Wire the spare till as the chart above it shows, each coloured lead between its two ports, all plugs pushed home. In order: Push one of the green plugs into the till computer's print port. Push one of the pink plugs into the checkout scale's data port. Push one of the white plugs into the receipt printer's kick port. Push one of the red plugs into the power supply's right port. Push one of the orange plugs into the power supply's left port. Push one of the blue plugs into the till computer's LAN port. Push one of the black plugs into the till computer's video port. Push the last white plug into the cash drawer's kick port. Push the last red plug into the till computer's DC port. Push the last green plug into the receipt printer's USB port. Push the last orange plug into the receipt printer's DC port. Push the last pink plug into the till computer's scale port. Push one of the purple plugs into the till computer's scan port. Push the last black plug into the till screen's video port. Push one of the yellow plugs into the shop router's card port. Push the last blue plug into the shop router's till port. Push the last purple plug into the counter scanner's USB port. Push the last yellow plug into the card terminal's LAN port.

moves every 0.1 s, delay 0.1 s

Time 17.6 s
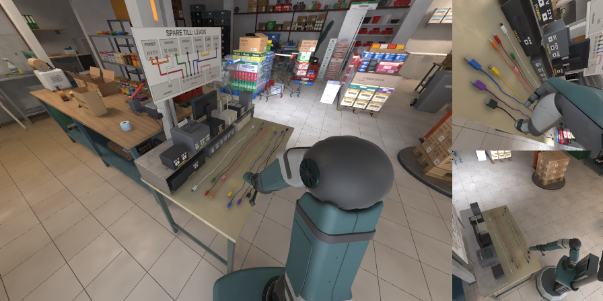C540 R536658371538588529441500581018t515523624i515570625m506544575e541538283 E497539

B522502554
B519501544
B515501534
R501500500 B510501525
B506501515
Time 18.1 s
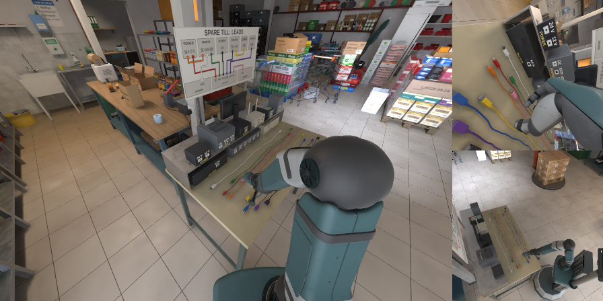C540 R536658371538588529441500581018t515523624i515570625m506544575e540538283 E497539

R501499499
R501499499500500500500
hold
R500500500
hold
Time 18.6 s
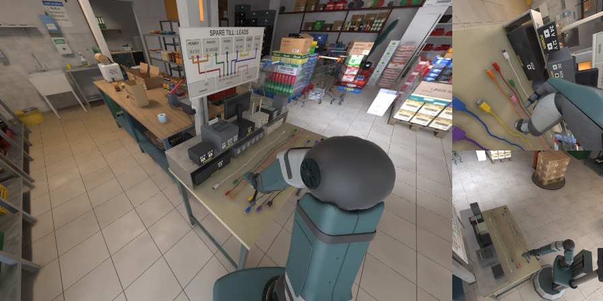C540 R537658371539588529441500581018t515523624i515570625m506544575e540538284 E497539

hold
hold
R493502510500498500500
R484504521500497500500
R477507530500495500500
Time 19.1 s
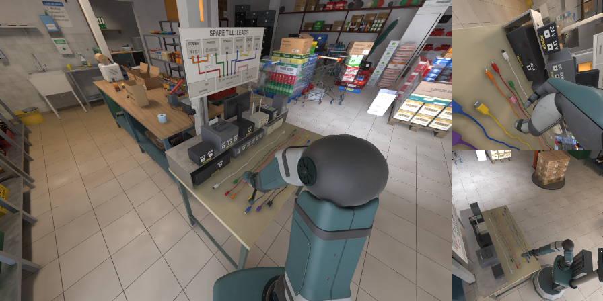C540 R535658375538588529440500580018t515523624i515570625m506544575e539539286 E497539

R473508534500495500500
R470508537501494500500
R469508537501494500500
R472507534501495500500
R476506528501496500500
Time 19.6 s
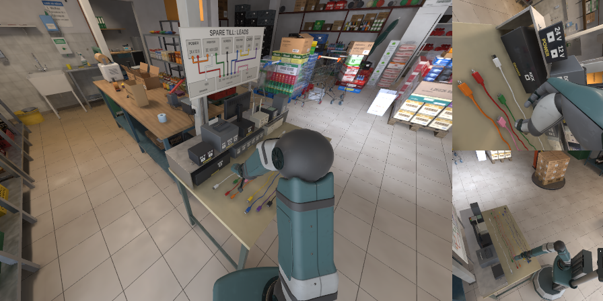C540 R521663393536588533432500573018t515523624i515570625m506544575e535546300 E497539

R480504522501496500500
R485503516
R491502509500498500500
hold
hold
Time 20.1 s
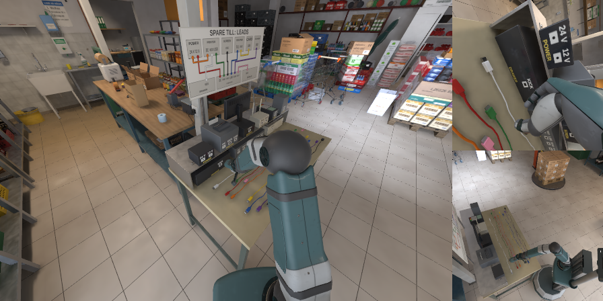C540 R514665402535587535429500570018t515523624i515570625m506544575e531551308 E497539

hold
hold
R500511499t500502500
R501523498t501506499i501495499m500500499
R502532497501500500500t500501500i500499500
R502534498t501507499i501493499
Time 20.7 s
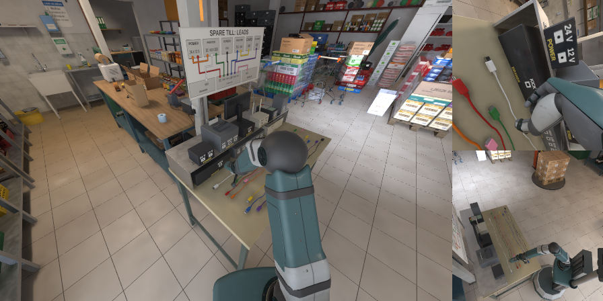C540 R513669402535587535429500570016t515525624i515569625m506544575e530553311 E497539

R502531499t500499500i500502500
R502526500t500505499i500496499
R503520501t499497501i499503501m500500501
R503516502500500500500
R502512502
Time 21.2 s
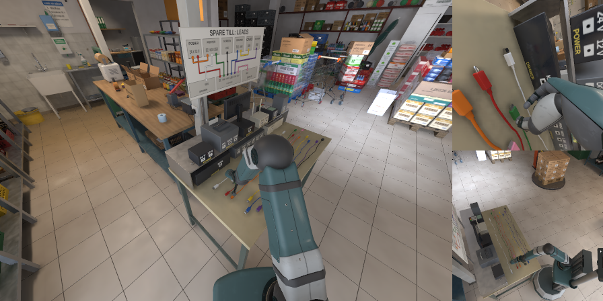C540 R515684402535587536429500570010t515529624i516565625m506543574e529561320 E497539

R501509502500500500500
R501505501
hold
hold
hold
hold
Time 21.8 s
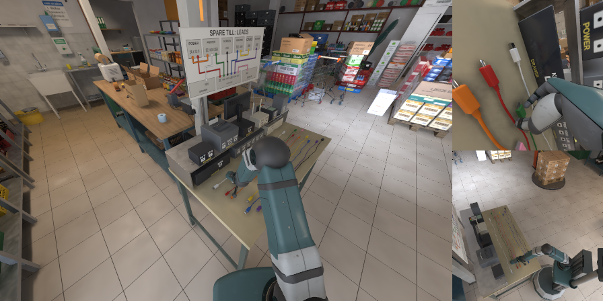C540 R516688402535587535429500571014t515526625i515568626m506543574e529564323 E497539

Rt500507500i500494500
hold
Ri500493500
Rt500506500i500493500
Rt500503500i501493500
Rt501506498i501493498m500500499
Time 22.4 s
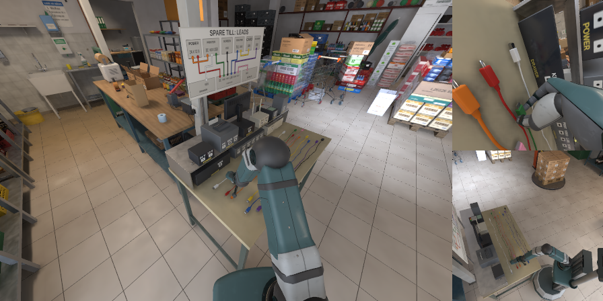C540 R515688402535587535429500571005t515532625i515561626m506543575e529564323 E497539

Rt501513496i502487496m500500497
Rt502517495i503484494
R500500501498503502500m500500497
R501499503494508506500m500500497
R501499504492512509500i502485495m500500497
R501500504492513510500m500500497
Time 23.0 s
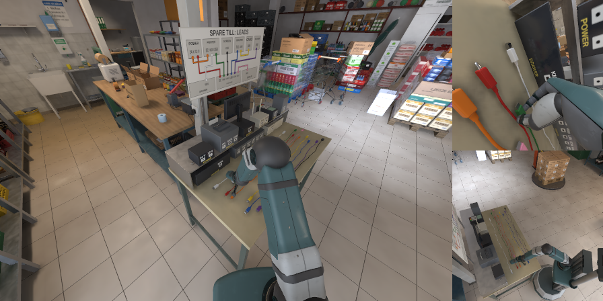C540 R516688403533589530433500574003t515533625i516560626m506544571e529564323 E497539

R501500504493514510500
R501500504493514510500m500500497
R501501504494514510500
R501501503495515510500
R502501503495515510500m500500497
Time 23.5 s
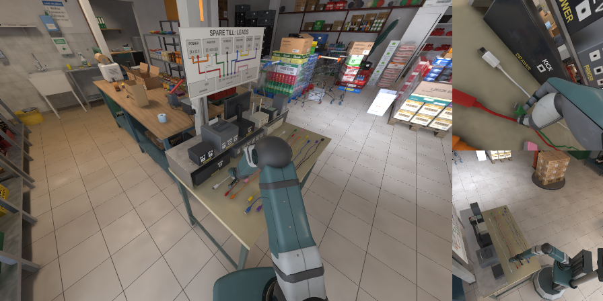C540 R515688404521597511454500589003t514533625i516560626m506544567e530565323 E497539

R502501503496515510500
R501502502497515510500
R502502502497515511500m500501498
R502502502498515511500
R502502502499515511500
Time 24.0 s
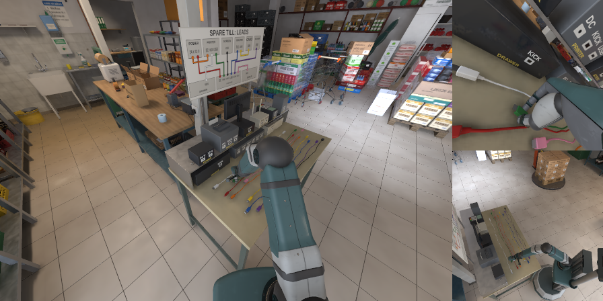C540 R516688405504600501480500598003t514533625i516560626m507544564e531565324 E497539

R502502501499515511500
R502502501499515511500
R502501501500515511500
R502501501501515511500
R502502501502514511500
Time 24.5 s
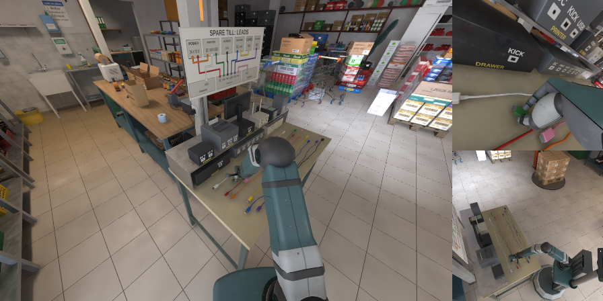C540 R516688406484599501508500600004t514534625i516560626m507545563e533566325 E497539

R502502501502514511500
R502502500503514512500
R501502500504514512500
R501502500505513512500
R501503501505513513500
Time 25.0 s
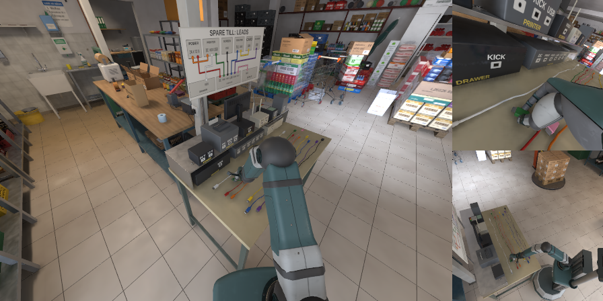C540 R516688407465593513534500594004t514534625i516560626m507545563e534566325 E497539

R501503501506512513500
R501504500507511513500
R502504500508511513500
R502504500508510513500
R501505501509509513500
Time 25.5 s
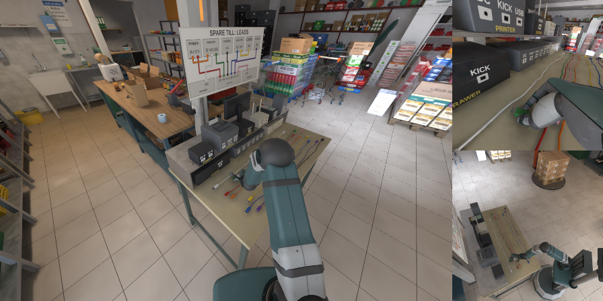C540 R516688408449580532554500584004t515533625i516560626m507545563e534569328 E497539

R500505501510508513500t500516495
R500505501511508514500
R501505501512507514500
R501505502512506513500
R500505502512505513500
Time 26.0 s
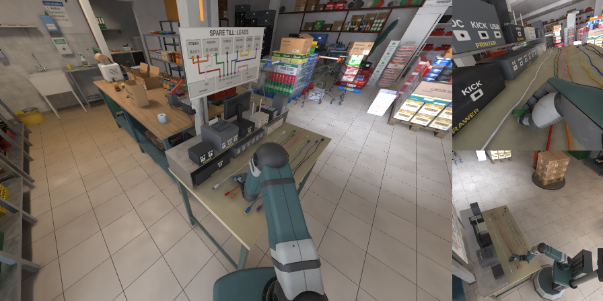C540 R516689409438557554566500575004t515534625i516560626m507545563e533577333 E497539

R500505501510504510500
R500503501505502505500
R500502501
R500501501501500500500
hold
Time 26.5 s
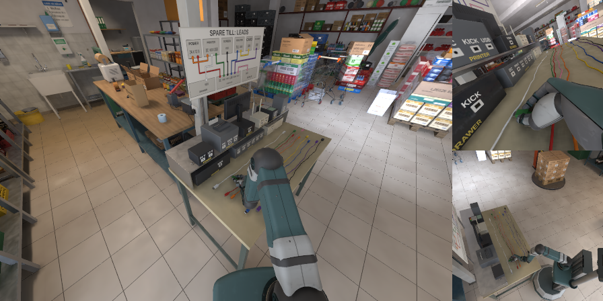C540 R516690410434541564570501572004t515534625i516560626m507545563e533585337 E497539

hold
Rt500522492i504477491m500500501
Rt501530488i506470487
Rt501530487i506470486
hold
Rm500500499
hold
Rm499497503
Rt501526490
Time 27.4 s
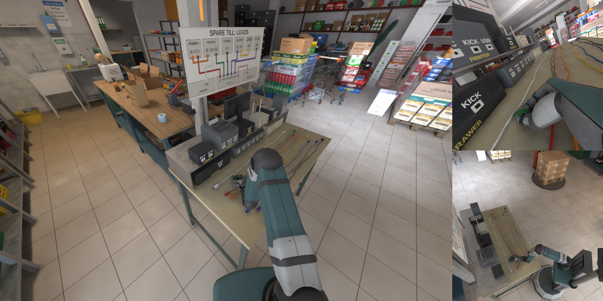C540 R516689410434540564570500572003t515534625i516559626m507545563e533585337 E497539

hold
Rm500498503
Rm500497503
hold
Rm500498503
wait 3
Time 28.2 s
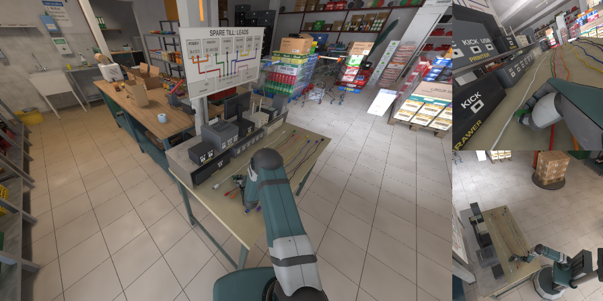C540 R516689410434540564570500572000t515534625i516559626m506538570e533585337 E497539

R500495500
R500488500
R500479501
R501473501
R507467502499501498500
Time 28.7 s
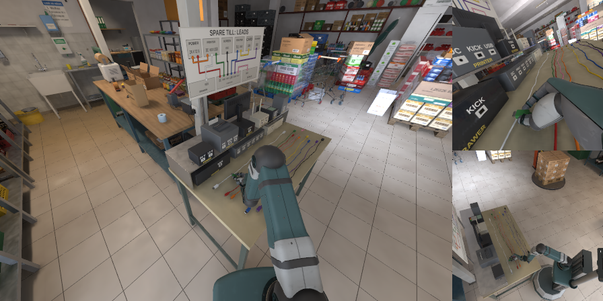C540 R516683410435540564570500572000t513534625i516559626m506538570e533581334 E497539

R515463505498502497500
R526464509497503495500
R536469513496505494500
R541475517495505493500
R544481519495505493500
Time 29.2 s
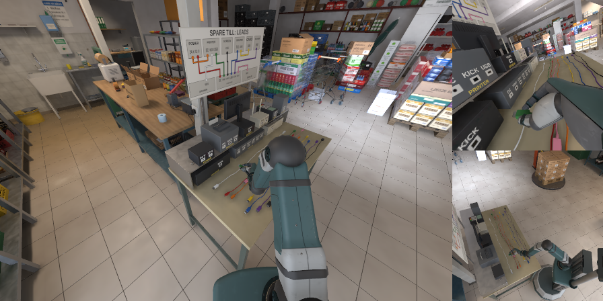C540 R529666414442548565574498567000t512534625i516559626m506538570e539565324 E497539

R543489524495505494500
R541497530496505496500
R536507536497504497500
R531514540498504498500
R524519542
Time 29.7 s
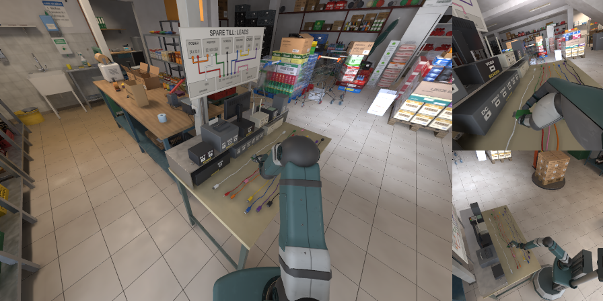C540 R549664430451558565579497561000t512534625i516559626m506538570e547565324 E497539

R518522543500502500500
R510523543
R504522542501500501500
R495517536501499501500
R487511528501498501500
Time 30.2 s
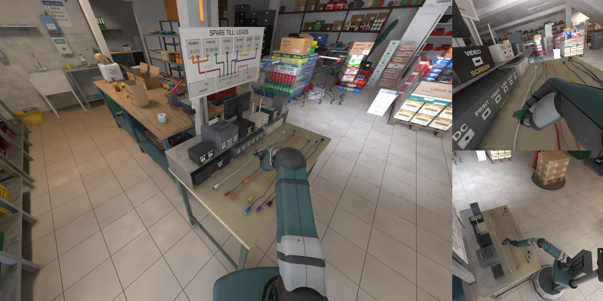C540 R555676452452558566580498560000t512534625i516559626m506538570e551584336 E497539

R485506520500498501500
R487504514500498501500
R491503511
R493503508
R495501504
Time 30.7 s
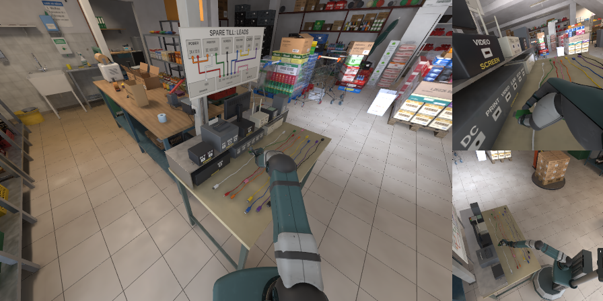C540 R548679462450558564578499562000t512534625i516559626m506538570e548595340 E497539

R498500501
hold
hold
hold
R494499507496502506500
R488499514492504511500
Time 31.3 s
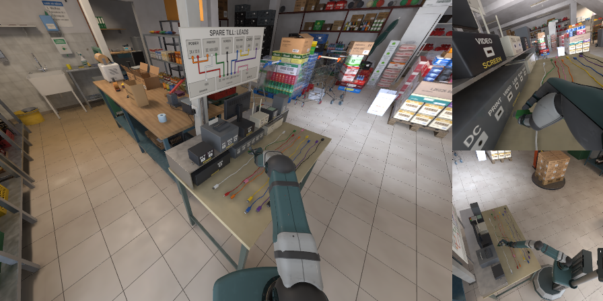C540 R547679463449557564578500562000t512534625i516559626m506538570e547596341 E497539

R487499515494502508500
R490499511498500503500
R493500507
R495499505
R497500504
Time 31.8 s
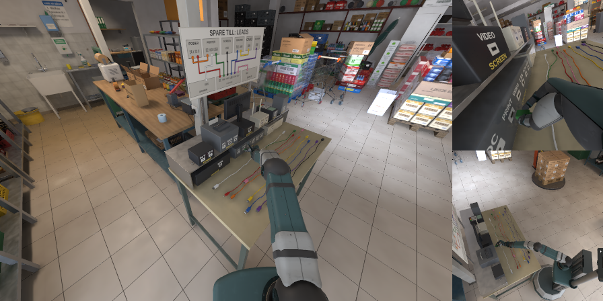C540 R541678469445556562579512560000t512534625i516559626m506538570e545601342 E497539

R498500504500500500500
R497500503
R495500503500499500500
R494501503
R493501503
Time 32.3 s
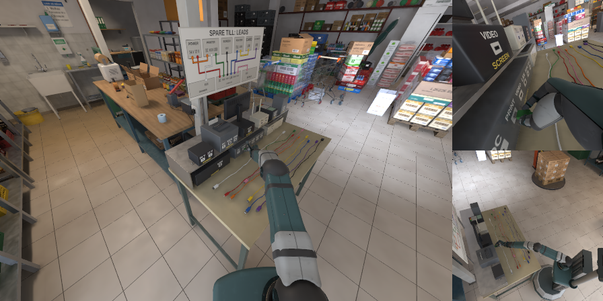C540 R540678470444556561579512560000t510534625i516559626m506538570e544603343 E497539

hold
hold
R494502502
hold
hold
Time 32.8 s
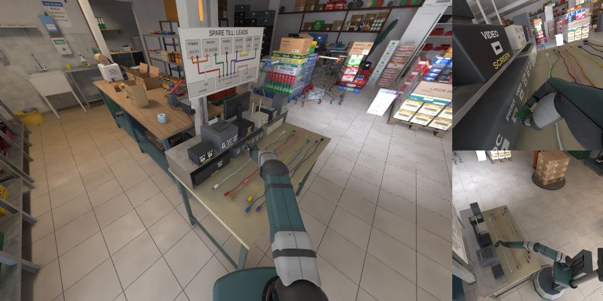C540 R539678470444556561579512561000t509534624i516559626m506538570e544603343 E497539

hold
R493502503
R491502504500499500500
R487502505
R485502506500498500500
R486504504
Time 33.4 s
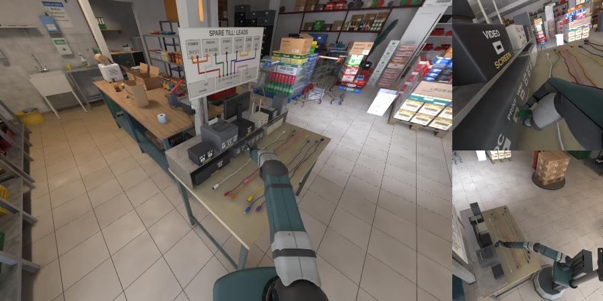C540 R538678471444556561578512561000t507535624i516559626m506538571e543604343 E497539

R487504502
R489503503
R490502505
R490502504
hold
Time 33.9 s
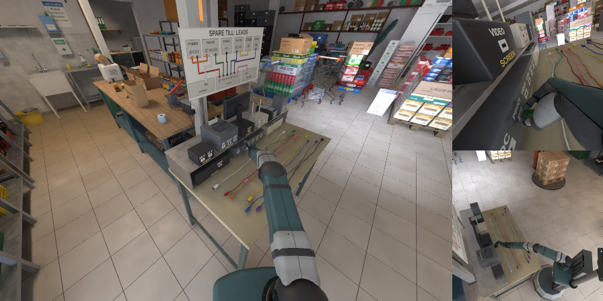C539 R537678472443556560578513561000t507536624i515560626m506538571e543606344 E497539

R489503503
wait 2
R494502502
R499501501500500500500
R501501500
R501501499501500500500
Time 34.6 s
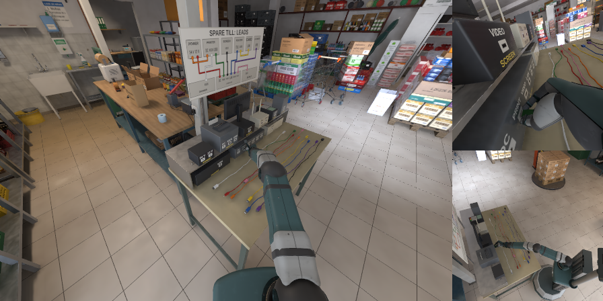C540 R538678472444557560578513561000t507536624i515560626m506538571e543606344 E497539

R501500499
R501500499500500500500
hold
hold
R508500494500501500500
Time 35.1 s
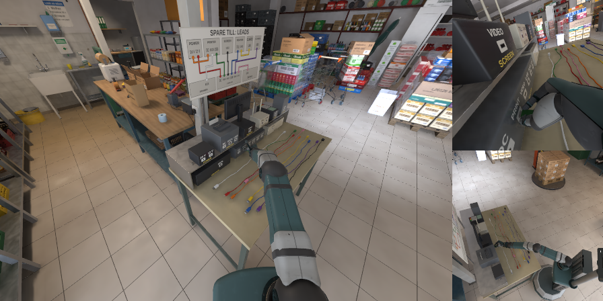C540 R539678472444556561578512561000t508535624i516559626m506538571e544605343 E497539

R514500489
R513499488501501499500
R508500490500501499500
R510500487500501499500
R515499483500502499500
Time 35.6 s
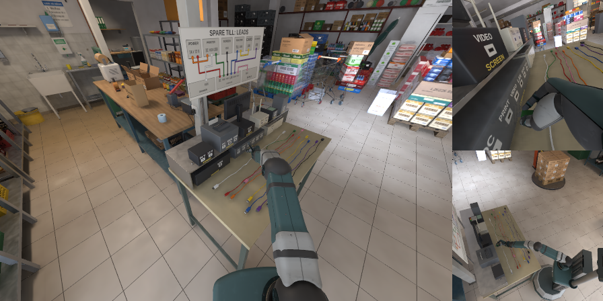C540 R543679467446557562580511559000t508534624i516558626m506538571e546600342 E497539

R512499487
hold
hold
hold
hold
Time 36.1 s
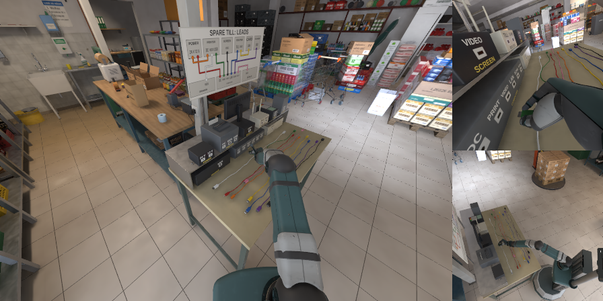C540 R548678462447557563581511558000t508534624i516558626m506538571e548595340 E497539

R504497496
R508494492500501500500
R512490488500502500500
R515487484500502500500
R520483479500503500500
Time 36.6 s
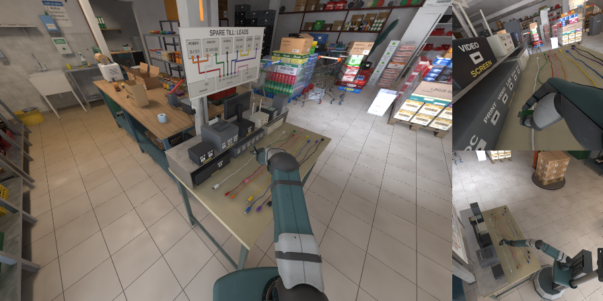C540 R551676460448557564582511557000t508534624i516558626m506538571e549591339 E497539

R522482473500503500500
R514490466501501498500
R503502460502499495500
R491516463502496494500
R483526470502495494500
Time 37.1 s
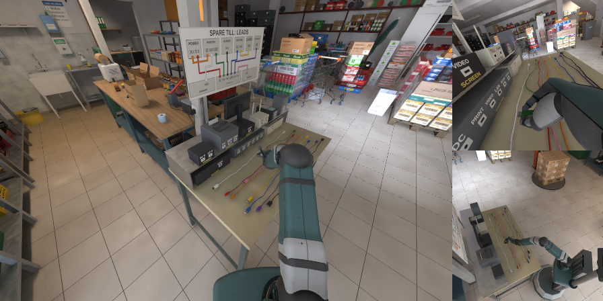C540 R558670444452557567584507554000t508534624i516558626m506538571e552577332 E497539

R484531481502496496500
R490530490501498498500
R494525496
R497519498500499500500
R499515499
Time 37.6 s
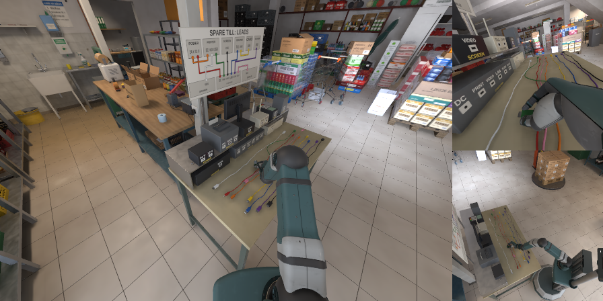C540 R553684434452559565581500559000t508534624i516558626m506538571e550582335 E497539

R500511500
hold
hold
Rm500498503
Rt505526490
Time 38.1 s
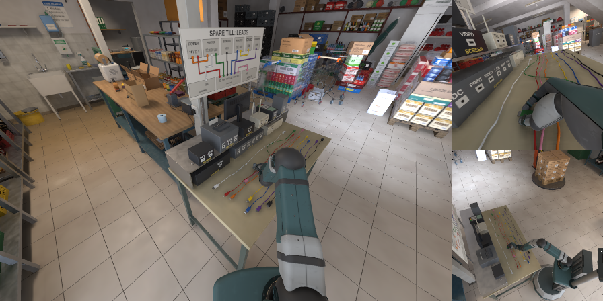C540 R552688434452558565581500559000t511534625i516559626m506538571e550585337 E497539

Rt503520494i504478491m500499501
Rt501507499i501492498m500501499
Rt500499500i500501500m500502498
R500504500t500497500i499503500m500501499
Rt499495499i499504499m500501499
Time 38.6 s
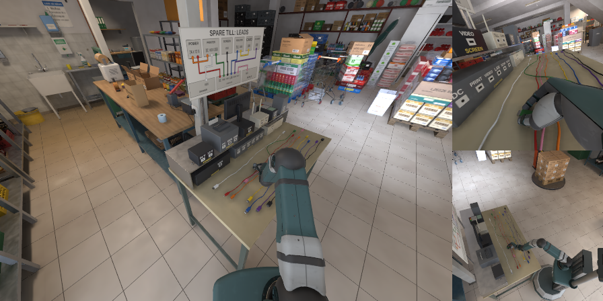C540 R552688434452559565581500559002t513533625i516562627m506538572e550585337 E497539

R500503500500500500500t500487499i500510498m500502500
Rt501487499i500510498
Rt501487499i500507499
Rt500492500i500501501m500503503
Ri500498501m500503503
